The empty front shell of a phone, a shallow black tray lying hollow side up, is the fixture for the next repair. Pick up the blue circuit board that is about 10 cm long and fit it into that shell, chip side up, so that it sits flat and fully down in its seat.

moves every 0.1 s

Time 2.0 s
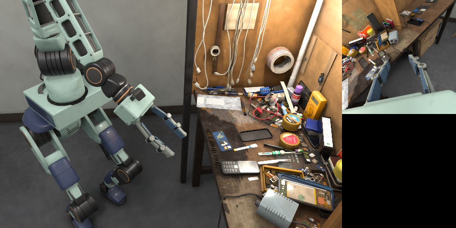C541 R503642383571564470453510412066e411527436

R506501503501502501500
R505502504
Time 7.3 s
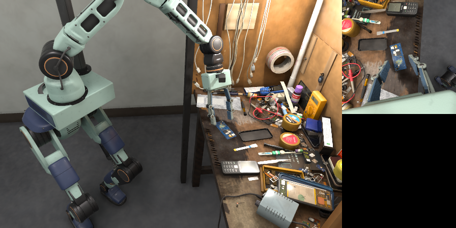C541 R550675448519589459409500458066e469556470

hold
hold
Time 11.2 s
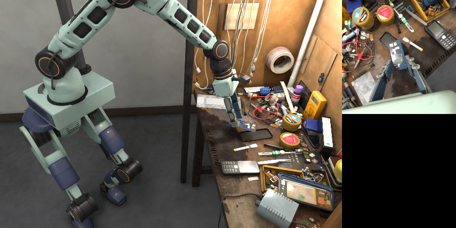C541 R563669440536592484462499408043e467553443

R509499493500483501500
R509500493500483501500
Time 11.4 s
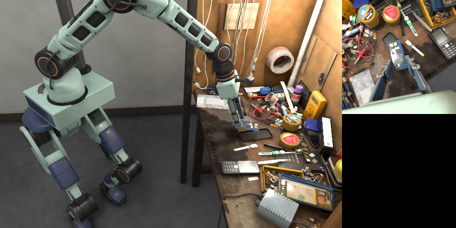C541 R565669439536592489474498403043e467554437

R509501493501482501500
R510501493501482501500
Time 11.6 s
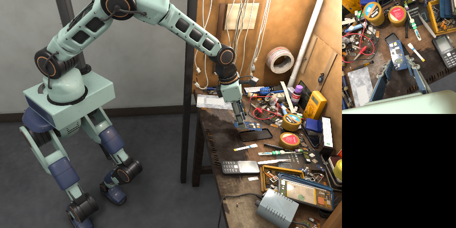C541 R567669438537593494488499401043e468556431

R510503492501483501500
R510504492501483501500
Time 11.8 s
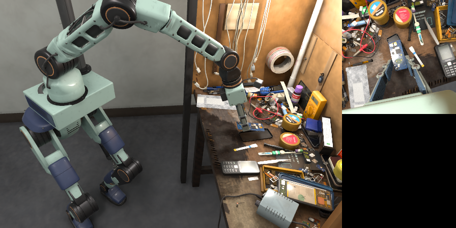C541 R569670436536593498498499400043e468560425

R511506491501483501500
R512508491500485501500e506526476
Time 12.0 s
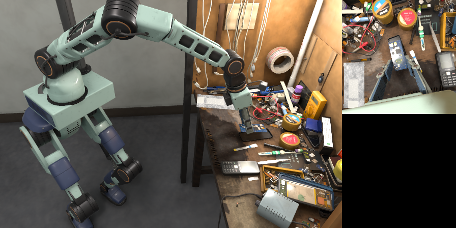C541 R572671434535594505514500401043e469565419

R511510492500491500500
R508510494
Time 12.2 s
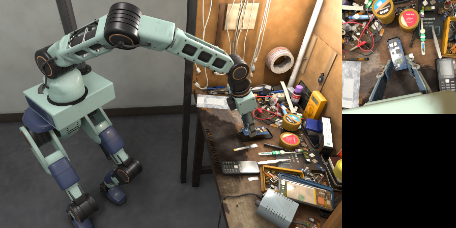C541 R574674432534594507519500402043e471570415

R505507497
R502505498
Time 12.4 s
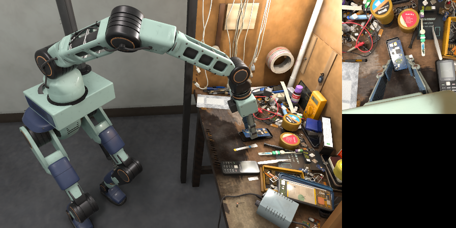C541 R575675432535594507519500402043e472572415

R501502499
hold
hold
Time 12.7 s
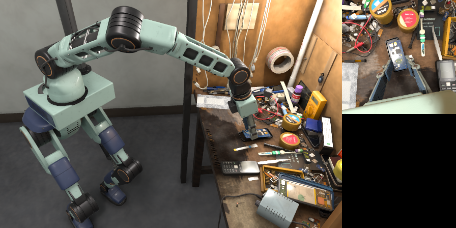C541 R575675432535593507519500402043e472572415

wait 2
R501500503
R502500505
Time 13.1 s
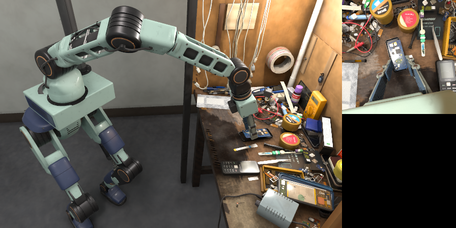C541 R575675432535593507519500402043e472572415

R502500505500500501500
R501501503
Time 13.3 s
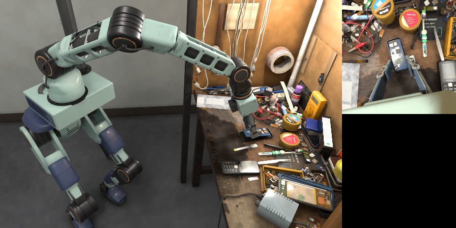C541 R576675433534594507519500402043e473573416

R500503502
R500504501
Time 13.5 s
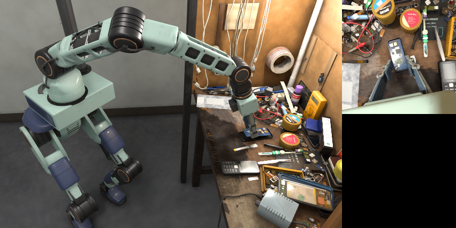C541 R576676434534594507519500402043e473573416

R500505500
R500506500
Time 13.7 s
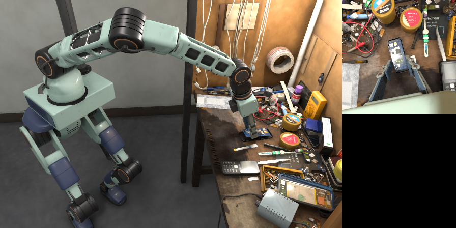C541 R576677434534594507519500402043e473574416

R500506500
R500504500
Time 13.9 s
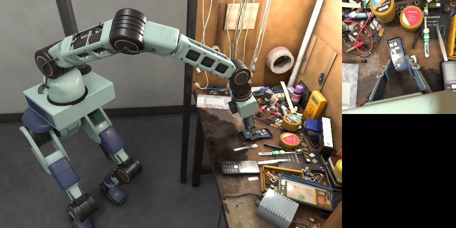C541 R576678434534594507519500402043e474574416

hold
hold
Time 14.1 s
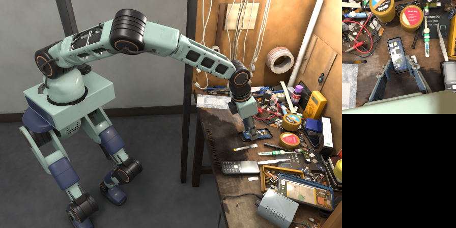C541 R576678434534594507519500402043e474575416

R500500499500500500510
R500500500500500500508
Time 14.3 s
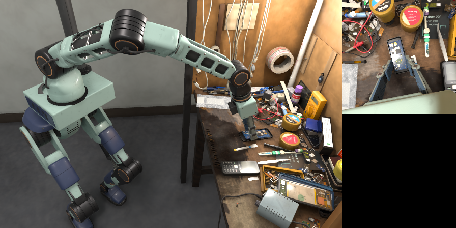C541 R576678434534594507519500402043e474575416

hold
hold
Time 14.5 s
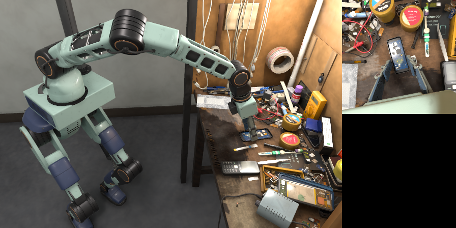C541 R576679434534594507519500402051e474575416

R500499499500500500503
R499493499
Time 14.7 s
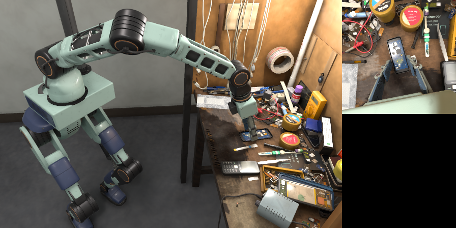C541 R576678434534594507519500402053e474574416

R498484500500500500513
R492473499
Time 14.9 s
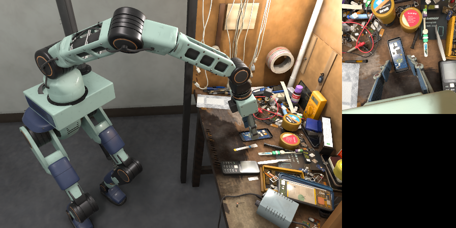C541 R576676434534594507519500402056e472573415

R486466497500500500518
R480467496
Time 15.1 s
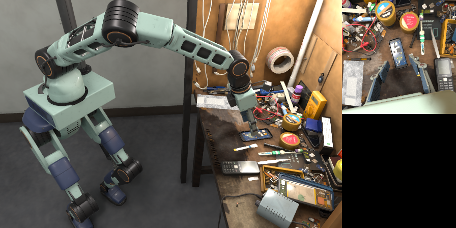C541 R573668433535594507519500402071e468567415

R477472496500500501514
R480479496
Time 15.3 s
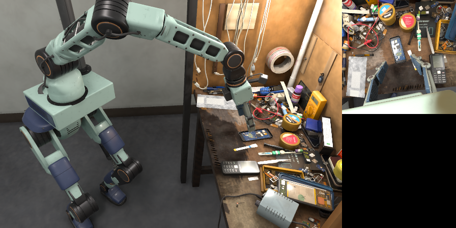C541 R568661432535594506519500402083e463561414

R486486497
R493494499
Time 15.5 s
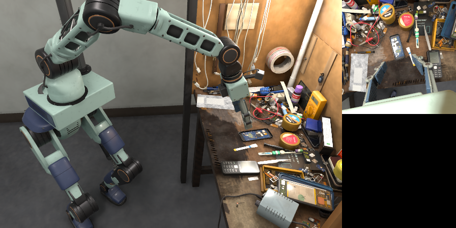C541 R565658431535594506519500402085e460558413

hold
hold
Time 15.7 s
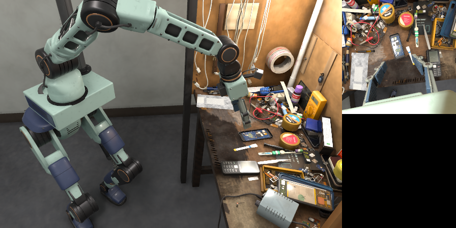C541 R564657431534594507519500402085e459558413

R500500500
hold
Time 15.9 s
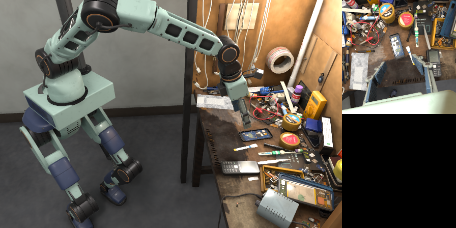C541 R564657431534594507519500402085e459558413

hold
hold
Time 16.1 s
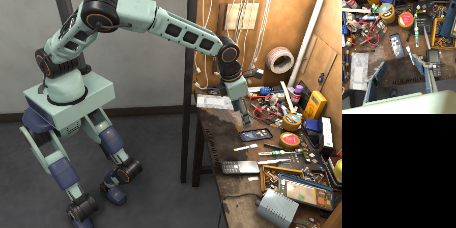C541 R564657431534594507519500402085e459558413

hold
hold
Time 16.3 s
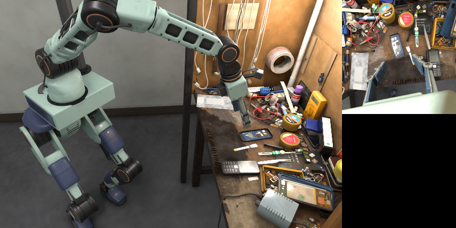C541 R564657431534594507519500402085e459558413

hold
hold
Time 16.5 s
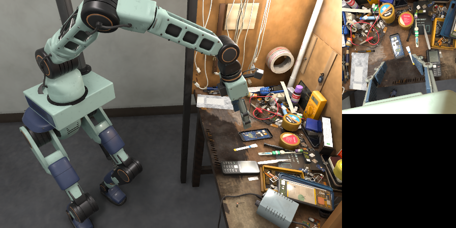C541 R564657431534594507519500402085e459558413

done
